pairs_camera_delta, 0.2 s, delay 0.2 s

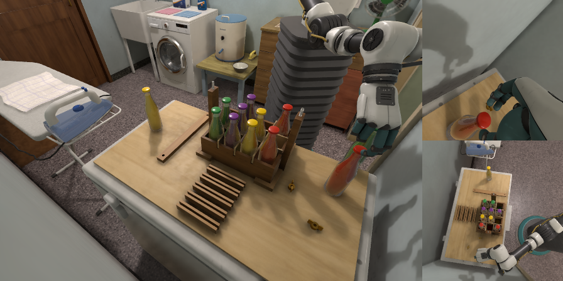R 370 6 492, 3 71 70, -18 69 -70, 39, tips 15 20 124, 24 74 125, 6 74 125, -10 40 66, -21 39 60. Base. Camera 1425, -3 -71 -70

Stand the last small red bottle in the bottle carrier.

position x=+1 y=+17 z=+17 rotation rx=+0.1 ry=+0.0 rz=+0.0 grip=-8 thumb thumb_x=+0 thumb_y=+4 thumb_z=+0 index index_x=+0 index_y=-4 index_z=+0 middle middle_x=+0 middle_y=-5 middle_z=+0 little little_x=+0 little_y=+0 little_z=+0 | base forward=+0 left=+0 turn_left=+0.0
